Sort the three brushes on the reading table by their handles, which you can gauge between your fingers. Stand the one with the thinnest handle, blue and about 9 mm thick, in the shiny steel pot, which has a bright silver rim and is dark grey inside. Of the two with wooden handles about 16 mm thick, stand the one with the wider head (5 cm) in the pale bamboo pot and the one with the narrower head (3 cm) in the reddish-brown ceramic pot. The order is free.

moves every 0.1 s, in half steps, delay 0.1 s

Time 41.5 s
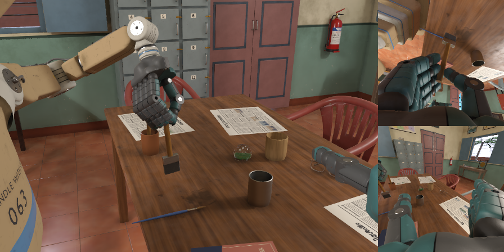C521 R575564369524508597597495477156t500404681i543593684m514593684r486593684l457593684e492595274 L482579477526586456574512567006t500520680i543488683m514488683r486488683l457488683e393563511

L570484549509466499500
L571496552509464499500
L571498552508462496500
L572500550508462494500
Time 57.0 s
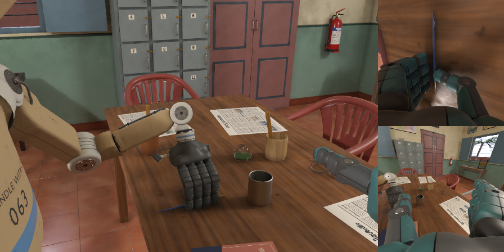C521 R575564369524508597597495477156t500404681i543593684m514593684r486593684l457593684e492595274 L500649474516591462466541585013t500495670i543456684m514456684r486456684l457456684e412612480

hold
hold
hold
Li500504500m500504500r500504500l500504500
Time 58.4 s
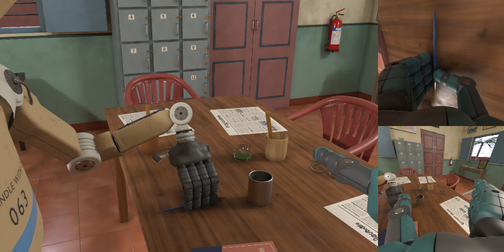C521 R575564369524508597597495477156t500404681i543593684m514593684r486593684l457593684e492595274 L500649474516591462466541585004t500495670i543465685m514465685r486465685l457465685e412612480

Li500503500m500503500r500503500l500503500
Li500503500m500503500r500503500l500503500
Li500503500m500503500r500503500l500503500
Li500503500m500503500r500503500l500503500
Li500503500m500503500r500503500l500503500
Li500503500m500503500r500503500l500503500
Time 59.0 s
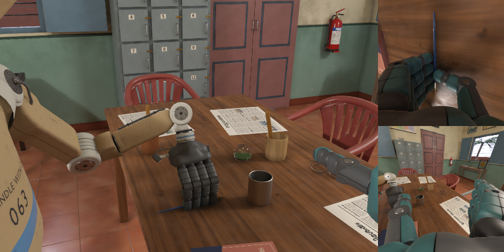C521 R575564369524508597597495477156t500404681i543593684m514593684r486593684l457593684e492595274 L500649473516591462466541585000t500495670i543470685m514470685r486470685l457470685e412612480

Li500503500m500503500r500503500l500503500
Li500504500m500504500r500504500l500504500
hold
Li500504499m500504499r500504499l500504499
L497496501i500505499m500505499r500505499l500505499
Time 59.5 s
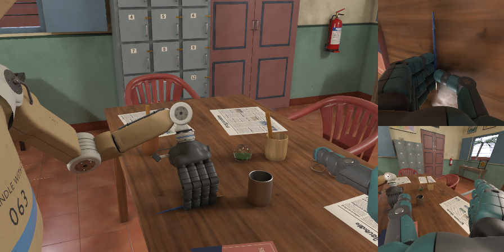C521 R575564369524508597597495477156t500404681i543593684m514593684r486593684l457593684e492595274 L500649473516591462466542585000t500495670i543472685m514472685r486472685l457472685e412612480

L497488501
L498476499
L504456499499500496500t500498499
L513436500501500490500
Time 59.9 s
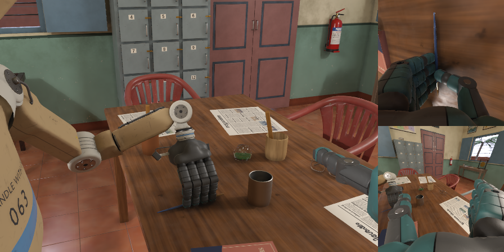C521 R576564369524508597597495477156t500404681i543593684m514593684r486593684l457593684e492595274 L500646474516591462466542584000t500497671i543475684m514475684r486475684l457475684e413610482

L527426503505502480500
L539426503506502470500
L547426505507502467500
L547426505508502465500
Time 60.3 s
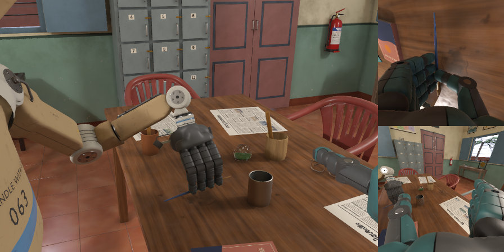C521 R575564369524508597597495477156t500404681i543593684m514593684r486593684l457593684e492595274 L508631474531588465474543586000t500497671i543475684m514475684r486475684l457475684e412605487

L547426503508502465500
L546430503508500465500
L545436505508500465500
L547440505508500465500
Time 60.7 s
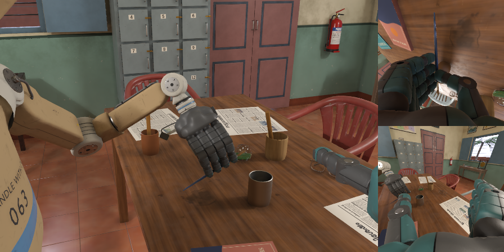C521 R575564369524508597597495477156t500404681i543593684m514593684r486593684l457593684e492595274 L519615476552580470486543589000t500497671i543475684m514475684r486475684l457475684e411601490

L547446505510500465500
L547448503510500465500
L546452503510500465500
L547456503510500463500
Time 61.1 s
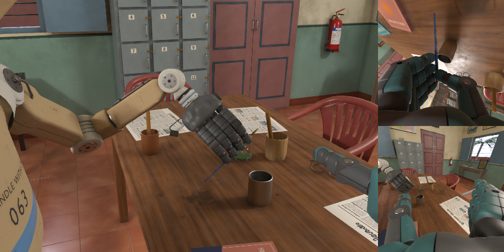C521 R576564369524508597597495477156t500404681i543593684m514593684r486593684l457593684e492595274 L531604477571566475497539592000t500497671i543475684m514475684r486475684l457475684e412601490

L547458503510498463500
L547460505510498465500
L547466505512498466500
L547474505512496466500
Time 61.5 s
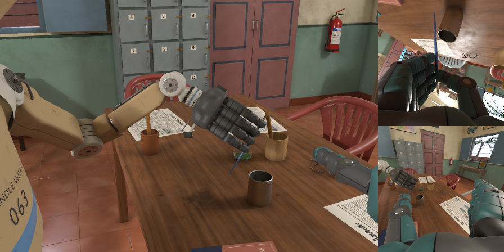C521 R575564369524508597597495477156t500404681i543593684m514593684r486593684l457593684e492595274 L542595478586548480506531595000t500497671i543475684m514475684r486475684l457475684e414605487

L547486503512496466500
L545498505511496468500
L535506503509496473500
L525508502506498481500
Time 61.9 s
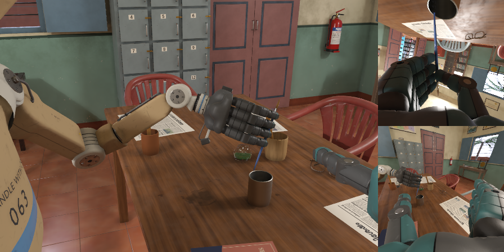C521 R576564369524508597597495477156t500404681i543593684m514593684r486593684l457593684e492595274 L553593479595528485510521597000t500497671i543475684m514475684r486475684l457475684e416611479

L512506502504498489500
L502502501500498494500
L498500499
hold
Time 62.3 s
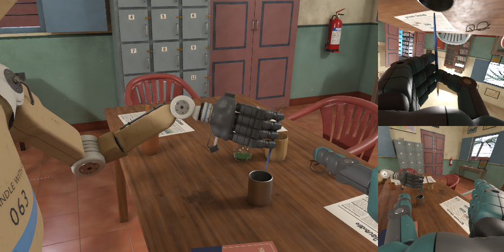C521 R575564369524508597597495477156t500404681i543593684m514593684r486593684l457593684e492595274 L556594480597521486510518598000t500497671i543475684m514475684r486475684l457475684e416613477

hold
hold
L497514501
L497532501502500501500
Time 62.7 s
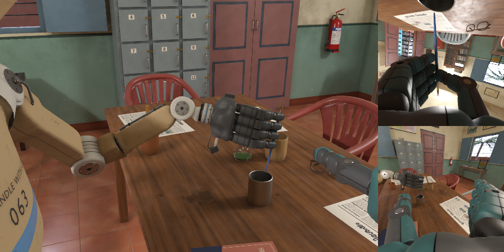C521 R575564369524508597597495477156t500404681i543593684m514593684r486593684l457593684e492595274 L556595480597521486510518598000t500497671i543475684m514475684r486475684l457475684e416613476

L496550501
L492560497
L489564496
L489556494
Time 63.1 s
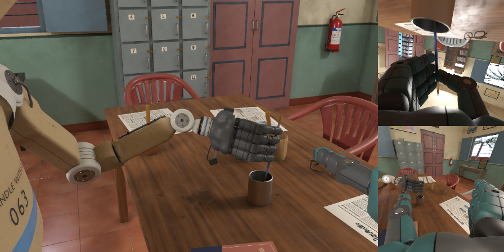C521 R576564369524508597597495477156t500404681i543593684m514593684r486593684l457593684e492595274 L555608479597521486510517598000t500497671i543475684m514475684r486475684l457475684e413618472

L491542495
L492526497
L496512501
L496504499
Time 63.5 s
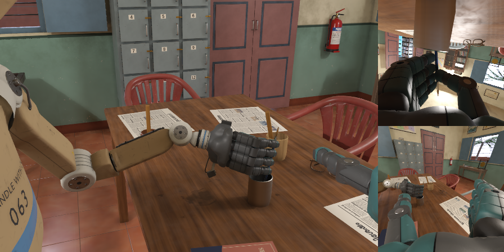C521 R575564369524508597597495477156t500404681i543593684m514593684r486593684l457593684e492595274 L554616479597521486510517598000t500497671i543475684m514475684r486475684l457475684e411621469

hold
L498496499
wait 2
Lt500499500
L496496501i500501500m500501500r500501500l500501500
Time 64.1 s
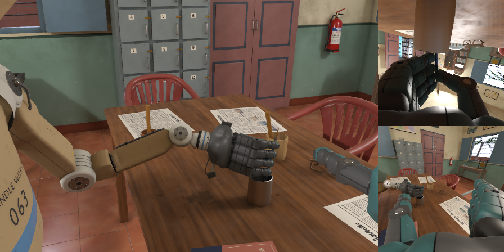C521 R576564369524508597597495477156t500404681i543593684m514593684r486593684l457593684e492595274 L554616478597521486510517598000t500497671i543475684m514475684r486475684l457475684e411621469

Lt500501500i500499500m500499500r500499500l500499500
L496496501t500501500i500498500m500498500r500498500l500498500
Lt500502500i500497500m500497500r500497500l500497500
Lt500510503i500496500m500496500r500496500l500496500
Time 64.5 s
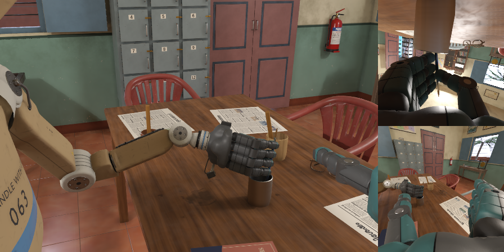C521 R575564369524508597597495477156t500404681i543593684m514593684r486593684l457593684e492595274 L553616479597521486510517598000t500498671i543473684m514473684r486473684l457473684e411621469

Lt500525506i500492499m500492499r500492499l500492499
Lt500528507i500490499m500490499r500490499l500490499
Lt500527505i500494499m500494499r500494499l500494499
Lt500519504i500499500m500499500r500499500l500499500
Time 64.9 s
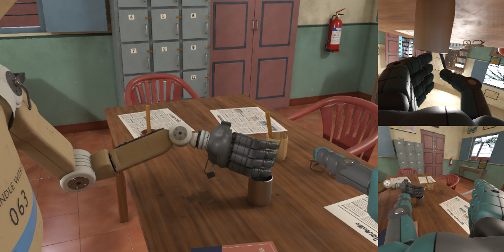C521 R576564369524508597597495477156t500404681i543593684m514593684r486593684l457593684e492595274 L553616479597521486510517598031t500522678i543464684m514464684r486464684l457464684e411621469

L494492500t500513502
L483478501t500513502i500496500m500496500r500496500l500496500
L470460502t500516501i500490500m500490500r500490500l500490500
L454438504t500519501i500485500m500485500r500485500l500485500
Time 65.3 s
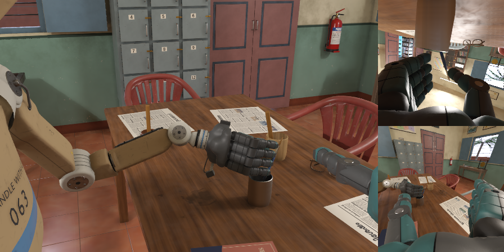C521 R576564369524508597597495477156t500404681i543593684m514593684r486593684l457593684e492595274 L550612479597521486510517598050t500537680i543461684m514461684r486461684l457461684e408620471

L444426502499500502500t500520500i500483500m500483500r500483500l500483500
L440420496501500511500t500517500i500487500m500487500r500487500l500487500
L440418490502500518500i500493500m500493500r500493500l500493500
L442420484504500525500i500498500m500498500r500498500l500498500
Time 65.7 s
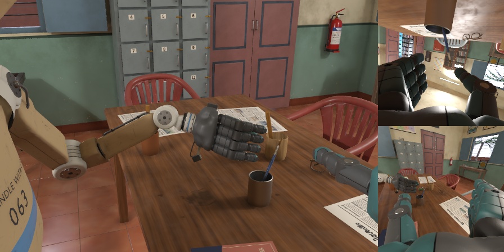C521 R575564369524508597597495477156t500404681i543593684m514593684r486593684l457593684e492595274 L539597479596526487509517598083t500554681i543445684m514445684r486445684l457445684e400612483

L447426482505500529500
L457440483504500525500
L470458488502500518500
L483476494
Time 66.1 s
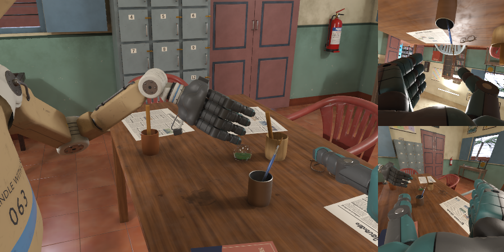C521 R575564369524508597597495477156t500404681i543593684m514593684r486593684l457593684e492595274 L529584475589544489505516599088t500558681i543445684m514445684r486445684l457445684e402599495

hold
L498496499
hold
hold
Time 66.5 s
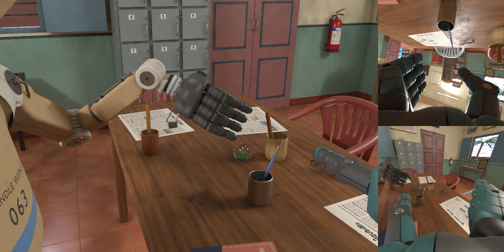C521 R575564369524508597597495477156t500404681i543593684m514593684r486593684l457593684e492595274 L528583475588546489505516599088t500558680i543445684m514445684r486445684l457445684e402598495

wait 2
L499494497
hold
L496496499
hold
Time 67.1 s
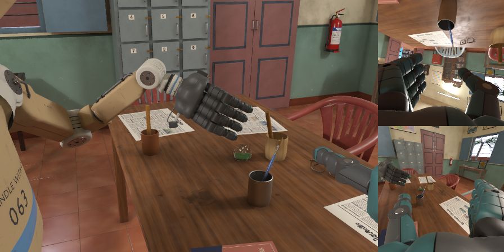C521 R576564369524508597597495477156t500404681i543593684m514593684r486593684l457593684e492595274 L528582475588546489505516599088t500558680i543445684m514445684r486445684l457445684e402598495

hold
hold
hold
hold
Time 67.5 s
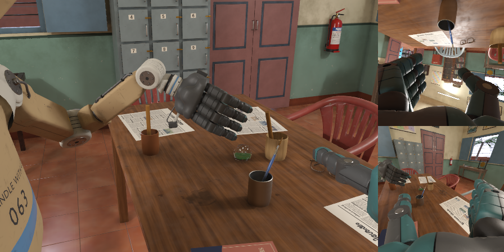C521 R575564369524508597597495477156t500404681i543593684m514593684r486593684l457593684e492595274 L528583475588546489505516599088t500558680i543445684m514445684r486445684l457445684e402598495

hold
L498496499
hold
hold
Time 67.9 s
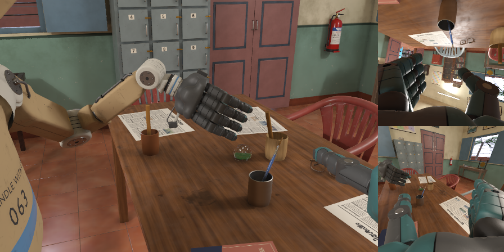C521 R575564369524508597597495477156t500404681i543593684m514593684r486593684l457593684e492595274 L528583475588546489505516599088t500558680i543445684m514445684r486445684l457445684e402598495

hold
hold
hold
hold
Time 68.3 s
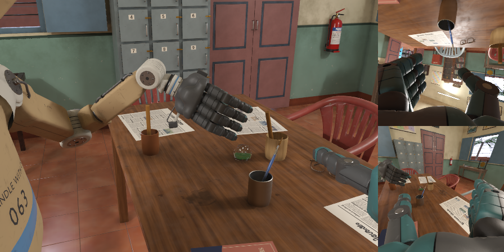C521 R575564369524508597597495477156t500404681i543593684m514593684r486593684l457593684e492595274 L528583475588546489505516599088t500558680i543445684m514445684r486445684l457445684e402598495

done
